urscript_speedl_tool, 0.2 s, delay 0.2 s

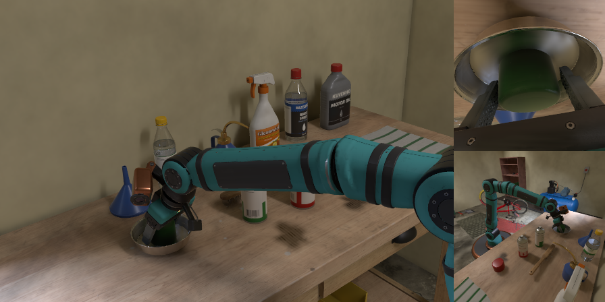R -204 674 1000, -40 86 30, -60 0 -80, 78. Camera 707, -3 43 90, 100 6 0

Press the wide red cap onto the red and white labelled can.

speedl(in_tool([-0.028, 0.000, -0.065, 0.00, 0.00, 0.00]), a=5)
rq_move(70)
